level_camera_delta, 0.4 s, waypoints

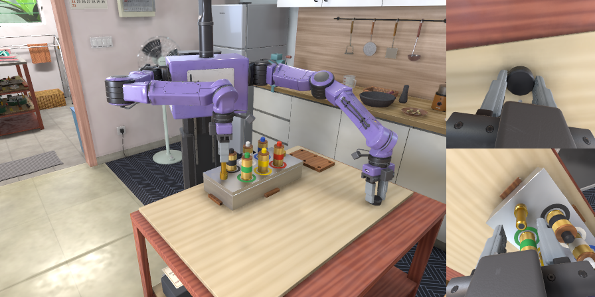R -2 449 925, 0 100 0, -10 0 100, 48. L 524 599 889, 5 99 -13, -94 0 -34, 40. Base. Camera 634, 0 42 91, 100 1 0

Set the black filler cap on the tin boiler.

R500500500 L479473517500497500460 B500500500
